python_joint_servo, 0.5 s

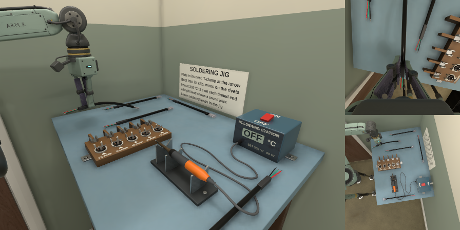R joints -109 110 70 117 -116 -97 -24, 505 279 93, 0 1 -100, 18 -98 -1, 10. Torso joints 523. Base. Camera 325 -343 283, 62 68 -38, 74 -68 0
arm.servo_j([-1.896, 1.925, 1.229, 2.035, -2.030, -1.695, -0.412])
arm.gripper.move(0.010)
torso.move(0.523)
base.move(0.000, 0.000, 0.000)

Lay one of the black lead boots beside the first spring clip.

arm.servo_j([-1.912, 1.920, 1.128, 2.137, -2.109, -1.726, -0.926])
arm.gripper.move(0.000)
